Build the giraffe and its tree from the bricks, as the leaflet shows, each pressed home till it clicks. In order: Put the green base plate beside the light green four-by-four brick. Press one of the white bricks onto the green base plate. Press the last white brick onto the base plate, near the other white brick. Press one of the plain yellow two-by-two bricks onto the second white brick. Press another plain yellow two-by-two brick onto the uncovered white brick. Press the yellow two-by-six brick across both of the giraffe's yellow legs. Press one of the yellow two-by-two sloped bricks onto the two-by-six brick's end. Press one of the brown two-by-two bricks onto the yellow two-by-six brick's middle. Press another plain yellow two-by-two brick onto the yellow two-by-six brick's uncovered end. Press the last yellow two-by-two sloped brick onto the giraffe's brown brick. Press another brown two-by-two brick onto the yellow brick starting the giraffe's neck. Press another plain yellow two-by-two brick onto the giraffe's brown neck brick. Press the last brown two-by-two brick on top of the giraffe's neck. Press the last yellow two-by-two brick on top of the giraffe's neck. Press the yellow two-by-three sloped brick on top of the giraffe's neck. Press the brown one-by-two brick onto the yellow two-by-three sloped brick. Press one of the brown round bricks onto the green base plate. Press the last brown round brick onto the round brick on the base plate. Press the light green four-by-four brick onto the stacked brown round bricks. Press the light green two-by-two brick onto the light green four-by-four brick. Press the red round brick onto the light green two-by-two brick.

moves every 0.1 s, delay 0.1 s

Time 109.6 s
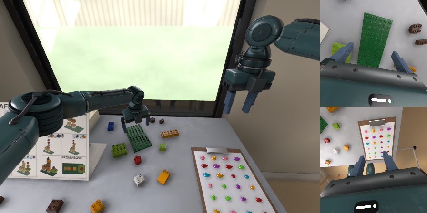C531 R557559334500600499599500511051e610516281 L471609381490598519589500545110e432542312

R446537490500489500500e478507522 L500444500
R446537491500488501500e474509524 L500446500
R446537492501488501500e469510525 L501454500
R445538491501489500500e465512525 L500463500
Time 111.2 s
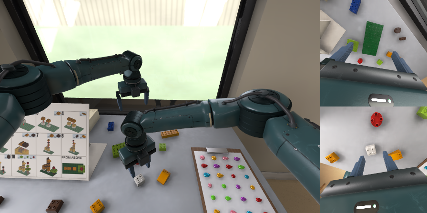C531 R483613320500600500580500560051e554538307 L471578381490598519589500545110e432526309

R500499501500499500500
hold
R498508498500500500500
R495523495
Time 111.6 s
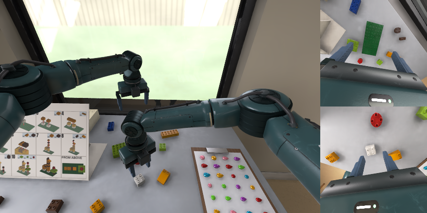C531 R483613321500600500579500561051e555538307 L471578381490598519589500545110e432526310

R494533495
R497534497
R499525499
R500512500
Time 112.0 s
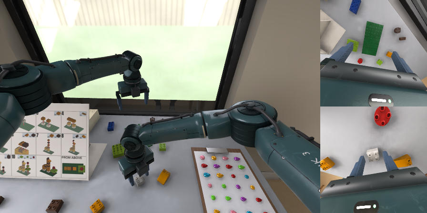C531 R481625319500600500580500560051e552545307 L471578381490598519589500545110e432526309

hold
R500500500
hold
hold
R500498500
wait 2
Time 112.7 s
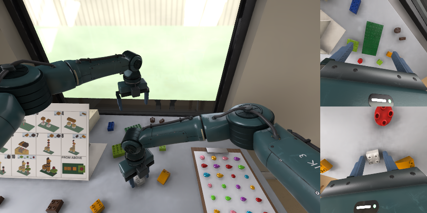C531 R481627319500600500580500560051e551547307 L471578381490598519589500545110e432526310

hold
R500500500500500500460
R500500500500500500460
R500500500500500500460
R500500500500500500460
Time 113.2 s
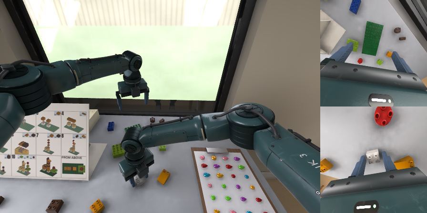C531 R481627319500600500580500560046e551547307 L471578381490598519589500545110e432526310

R500500500500500500467
hold
R500492500
R500477499e503485501
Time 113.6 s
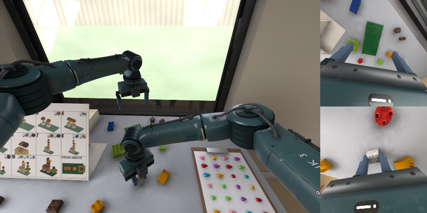C531 R481627319500600500580500560030e551547307 L471578381490598519589500545110e432526310

R511467502500501500500e512476501
R529466507
R548474513499502500500
R560484516499503500500
